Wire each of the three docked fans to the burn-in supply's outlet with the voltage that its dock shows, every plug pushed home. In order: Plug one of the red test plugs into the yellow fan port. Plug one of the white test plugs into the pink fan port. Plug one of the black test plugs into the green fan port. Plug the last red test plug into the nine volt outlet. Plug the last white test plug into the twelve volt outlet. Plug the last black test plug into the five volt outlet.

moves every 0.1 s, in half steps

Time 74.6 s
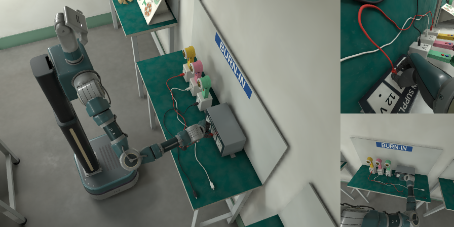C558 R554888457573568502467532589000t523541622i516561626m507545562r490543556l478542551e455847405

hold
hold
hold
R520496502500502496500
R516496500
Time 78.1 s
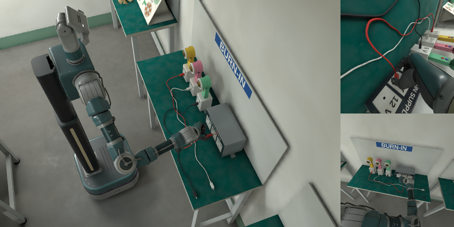C558 R548890455575566500471533590011t516529625i515566626m507544570r490539564l478539558e448846400

R494498503r500501502
R491500505t500505500i501494500
Rt500501500i500498500
Rt500506498i500494498m500500499l501500499
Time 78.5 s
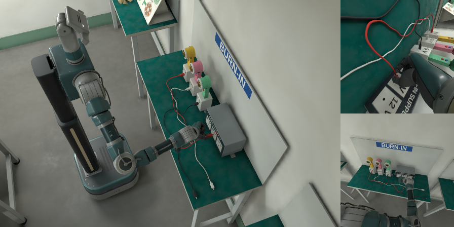C558 R547890456575566500471533590002t515534625i516560626m506544574r490540566l478539560e448846399

R498498500t500502500i500497500m500499500l501500500
R500498500t500504499i501495499l500500499
R504498502t501509497i502490497m500500497r500500497l500500498
R505498505500498500500t502516494i503484493m500500497
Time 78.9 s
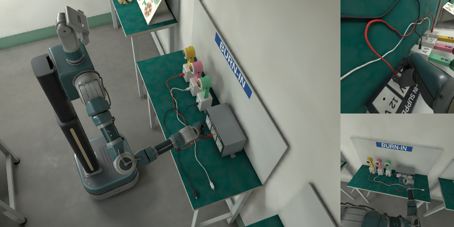C558 R548890456575566500471533590000t516538624i517555625m506543573r490540565l478539559e448846399

R505498505t501517494i502484493m500500497r500500497l501501497
Rm500500497r500500497
Ri503485494m500500497l501501498
Rm500500497r500500497l500500498
Rt501515494m500500497l500500498
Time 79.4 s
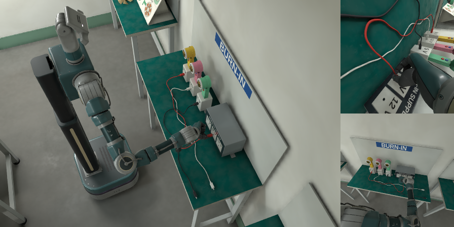C558 R548890456575566501470533589000t517539624i517555625m506544568r490540561l479540555e449846400

Rt500514495i502486494m500500497r500501497l500500498
Rm500500497l500501498
Rt500515494i502484493m500500497r500501498l500501498
Rt500516494m500501498r500501498l500501498
Rm500501498
R504498502r499501499
